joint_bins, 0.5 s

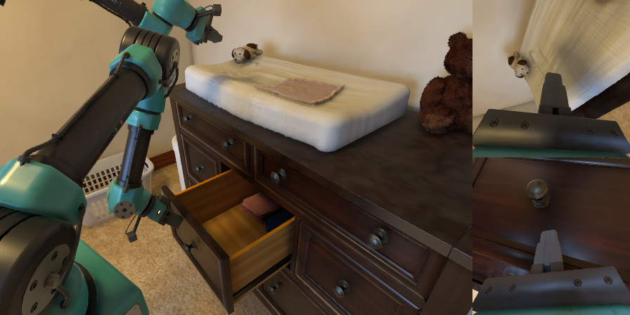R joints -29 78 134 -114 67 -17, 414 -3 188, 49 -47 -73, 27 88 -38, 0. L joints -9 35 97 -123 8 30, 800 106 665, 79 -21 -57, -60 -13 -79, 0. Camera 25 -558 805, 67 53 -52, 59 -80 -5

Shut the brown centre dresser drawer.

171 124 98 87 152 97 0 128 128 128 128 128 128 0
